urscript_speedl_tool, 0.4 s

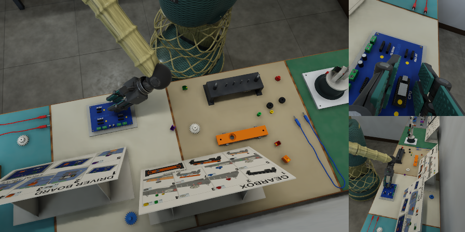R -222 871 377, -77 62 -16, -21 0 98, 30. Base. Camera 924, 1 94 35, 100 -1 0

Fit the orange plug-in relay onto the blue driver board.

speedl(in_tool([0.052, 0.005, -0.040, 0.00, 0.00, 0.00]), a=5)
rq_move(186)
set_base([0.000, 0.000, 0.000])
